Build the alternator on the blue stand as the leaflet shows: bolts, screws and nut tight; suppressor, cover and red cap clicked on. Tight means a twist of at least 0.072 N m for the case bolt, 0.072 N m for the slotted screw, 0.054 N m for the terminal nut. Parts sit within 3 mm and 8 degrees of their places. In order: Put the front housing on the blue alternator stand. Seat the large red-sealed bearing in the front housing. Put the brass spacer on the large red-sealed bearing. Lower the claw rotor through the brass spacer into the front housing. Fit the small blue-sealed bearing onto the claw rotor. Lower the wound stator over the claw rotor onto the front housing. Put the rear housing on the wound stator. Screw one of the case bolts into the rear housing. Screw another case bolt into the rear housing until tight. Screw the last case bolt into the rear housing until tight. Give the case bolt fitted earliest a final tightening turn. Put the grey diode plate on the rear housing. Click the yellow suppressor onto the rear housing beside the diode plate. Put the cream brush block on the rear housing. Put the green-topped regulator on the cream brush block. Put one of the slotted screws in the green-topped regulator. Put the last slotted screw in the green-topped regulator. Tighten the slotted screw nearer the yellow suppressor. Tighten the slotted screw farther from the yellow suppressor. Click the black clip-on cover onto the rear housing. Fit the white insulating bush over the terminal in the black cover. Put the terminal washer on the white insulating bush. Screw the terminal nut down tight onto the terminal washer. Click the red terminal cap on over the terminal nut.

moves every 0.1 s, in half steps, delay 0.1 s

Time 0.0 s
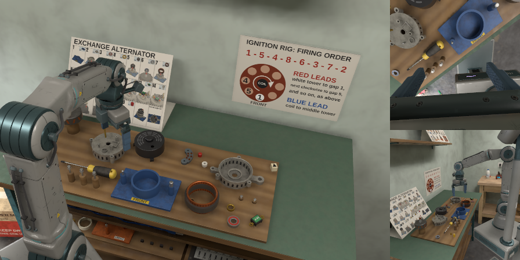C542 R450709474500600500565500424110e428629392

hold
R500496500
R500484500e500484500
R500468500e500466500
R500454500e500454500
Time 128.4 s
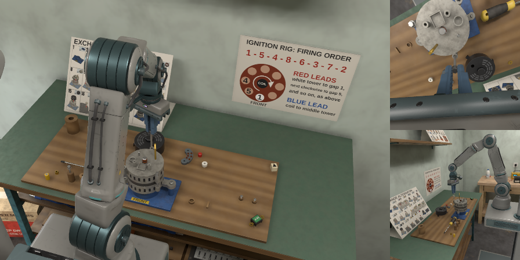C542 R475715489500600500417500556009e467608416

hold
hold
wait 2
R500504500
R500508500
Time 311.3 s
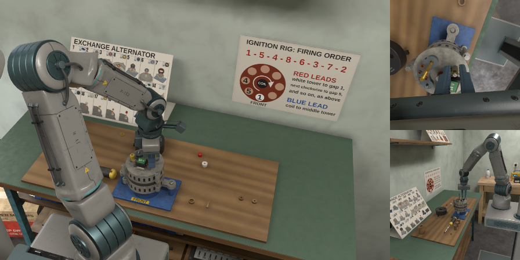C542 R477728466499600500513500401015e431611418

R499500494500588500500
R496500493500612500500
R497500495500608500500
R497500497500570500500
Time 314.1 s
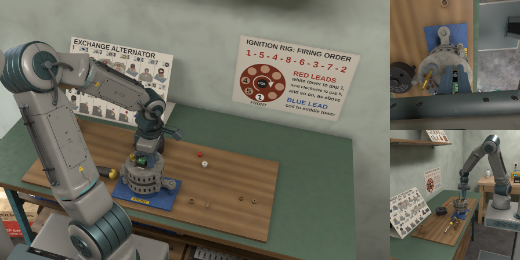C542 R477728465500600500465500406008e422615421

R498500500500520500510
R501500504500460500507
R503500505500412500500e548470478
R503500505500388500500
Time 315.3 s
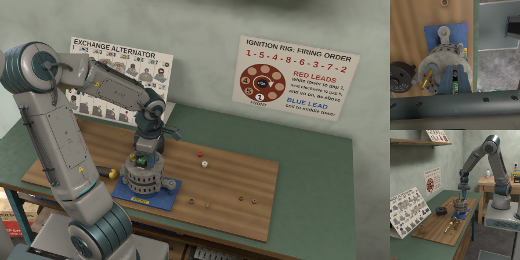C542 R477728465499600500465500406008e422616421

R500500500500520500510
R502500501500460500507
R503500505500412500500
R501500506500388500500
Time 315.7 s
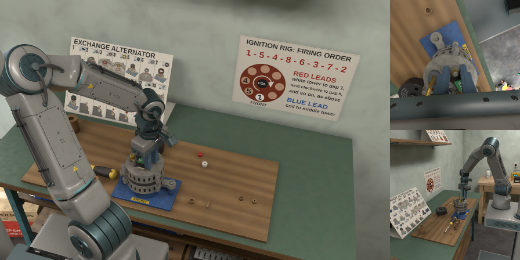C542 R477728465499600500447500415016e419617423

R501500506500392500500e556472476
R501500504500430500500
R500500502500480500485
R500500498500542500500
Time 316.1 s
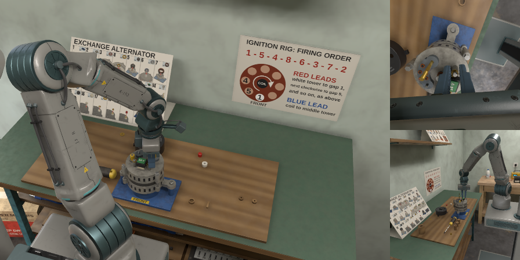C542 R477728466499600500513500401015e430612418

R499500494500588500500
R498500492500612500500
R497500495500608500500
R497498497500570500500
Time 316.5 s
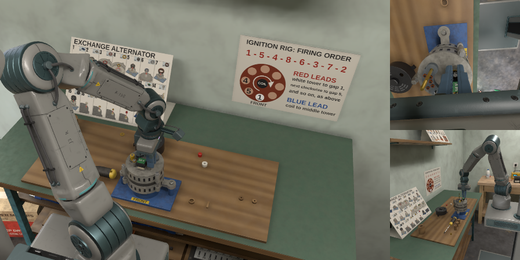C542 R477728465499600500465500406008e423615421

R500500500500520500510
R501500504500460500507e517488494
R503500505500412500500
R501498506500388500500
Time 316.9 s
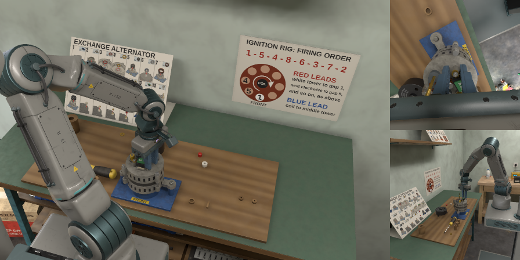C542 R477728465499600500447500415015e419618423

R503498505500392500500
R501500504500430500500
R499500502500480500485
R500500498500542500500
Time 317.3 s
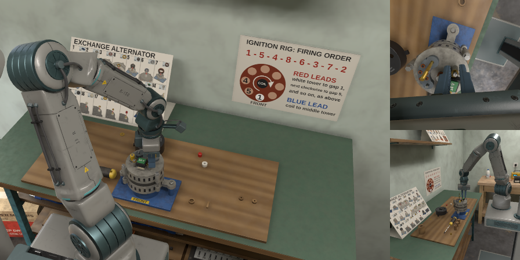C542 R477728466499600500513500401015e431611418

R499500494500588500500e446528522
R496500493500612500500
R497500495500608500500
R497500497500570500500
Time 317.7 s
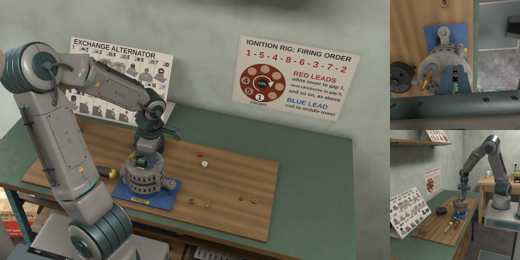C542 R477728465499600500465500406008e422616421

R498500500500520500510
R501500504500460500507
R501500506500412500500
R503498505500388500500
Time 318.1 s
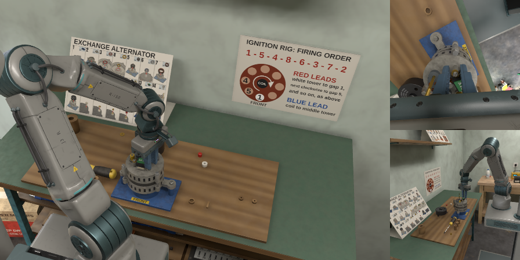C542 R477728465499600500447500415016e419618423

R503498505500392500500e558470476
R501500504500432500500
R499500502500474500500
R500500500500496500500
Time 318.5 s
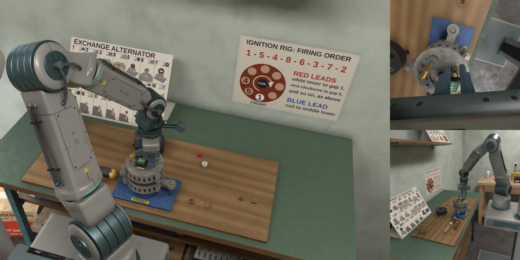C542 R477728466499600500513500401015e430612418

hold
R500500500500508500485
R500500498500546500500
R499500494500588500500
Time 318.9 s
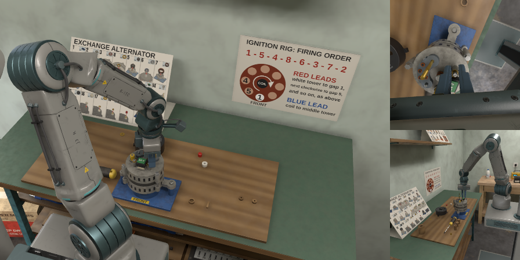C542 R477728466499600500513500401008e430612418

R498500492500610500500
R497500495500606500500e431540531
R497500497500570500500
R498500500500520500510
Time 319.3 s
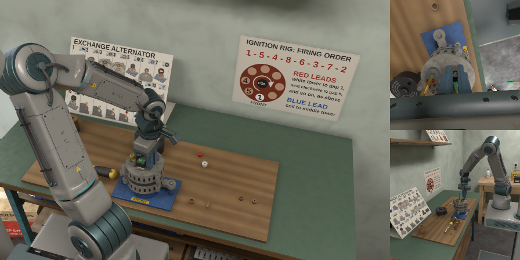C542 R477728464499600500448500415008e419618423

R501500504500458500507
R503500505500412500500
R503500505500390500500
R503498505500392500500
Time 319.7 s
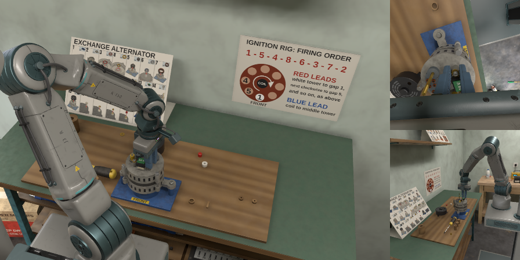C542 R477728465499600500464500407015e422616422

R501498504500430500500
R499500502500480500485
R498500499500542500500e472514511
R499500494500588500500
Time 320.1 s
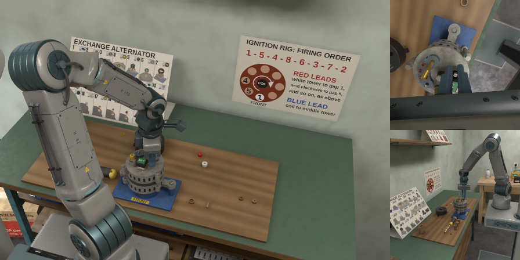C542 R477728466499600500513500401008e431611418

R496500493500610500500
R497500495500608500500
R497500497500570500500
R498500500500522500510
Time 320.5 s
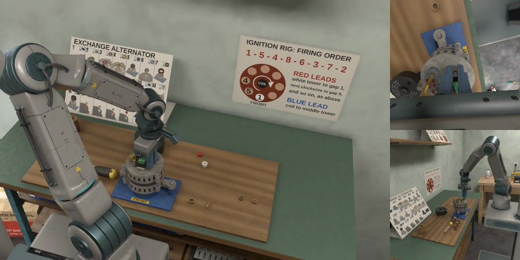C542 R477728464499600500448500414008e420617422

R501500504500460500507
R501500506500412500500e547470480
R501500506500388500500
R501500506500392500500
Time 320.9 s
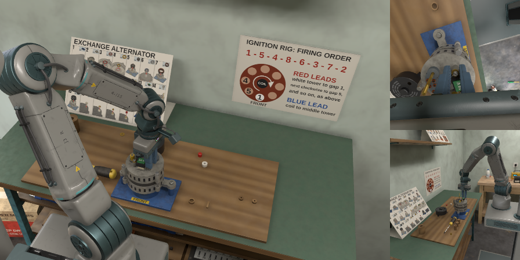C542 R477728465499600500464500407015e422616421

R501500504500430500500
R500500502500480500485
R500500498500542500500
R499500494500588500500e448528521
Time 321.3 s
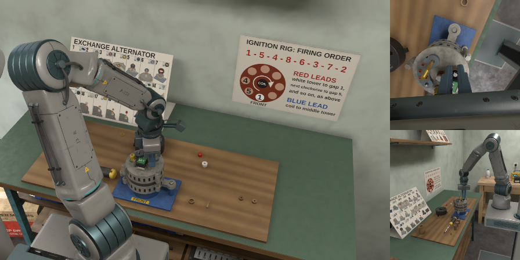C542 R477728466499600500514500401008e431611418

R498500492500612500500
R497500495500608500500
R497500497500570500500
R498500500500520500510
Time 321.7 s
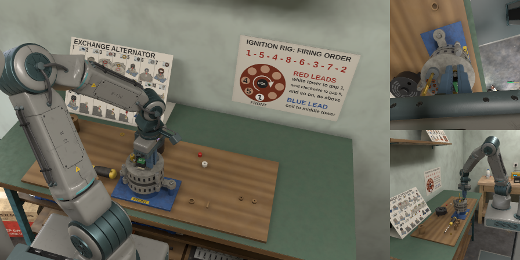C542 R477728464499600500448500415008e419618423

R501500504500460500507
R503500505500412500500
R503498505500388500500
R503498505500392500500e558470476
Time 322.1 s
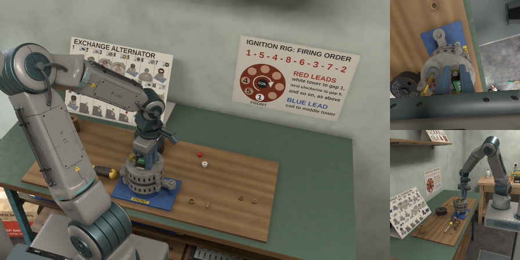C542 R477728465499600500464500407015e422616421

R501500504500430500500
R499500502500480500485
R500500498500542500500
R499500494500588500500
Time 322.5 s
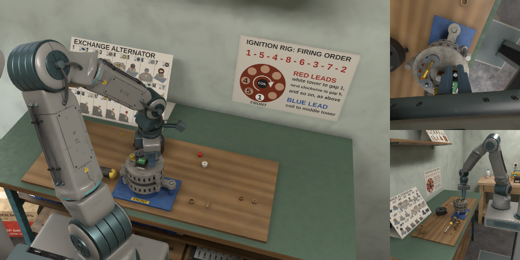C542 R477728466499600500514500401008e430612418

R498500492500610500500
R497500495500608500500e431542529
R497500497500570500500
R498500500500520498510
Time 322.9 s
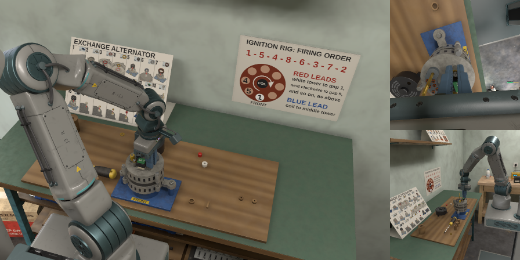C542 R477728464499600500448500414008e419618423

R501500504500460500507
R503500505500414500500
R505498505500390500500
R501498506500392500500
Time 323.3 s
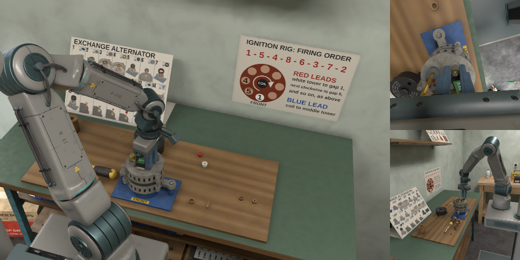C542 R477728465499600500464500407015e422616422

R499500504500430500500
R500500502500480500485
R499500496500540500500e472512513
R499500494500588500500
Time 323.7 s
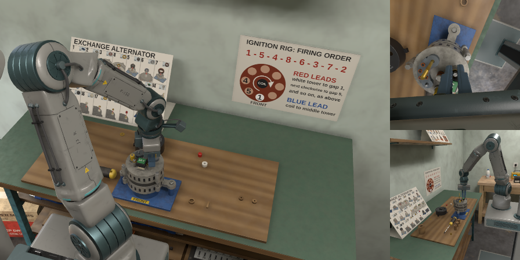C542 R477728466499600500513500401008e431612418

R499500494500612500500
R497500495500608500500
R497500497500570500500
R500500500500520500510
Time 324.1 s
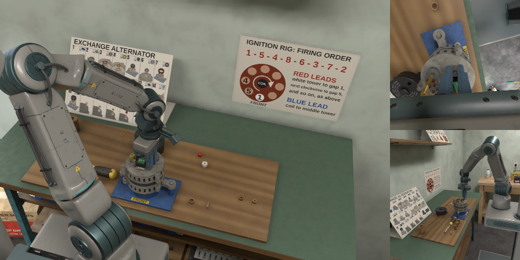C542 R477728464499600500448500415008e419618423

R501500504500458500507
R503500505500412500500
R503500505500390500500e561466473
R503498505500392500500
